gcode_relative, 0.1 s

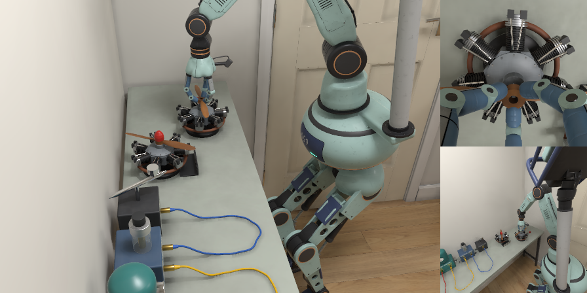R 373 -158 918, 0 0 -100, 63 78 0, 18, tips 0 -16 145, 14 8 145, -17 9 146. Base. Camera 762 1075 1618, -28 -77 -57, -94 35 0

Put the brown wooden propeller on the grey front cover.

G91 G1 X0.0 Y-0.1 Z-2.5 A0.0 B0.0 C0.0 S3.1
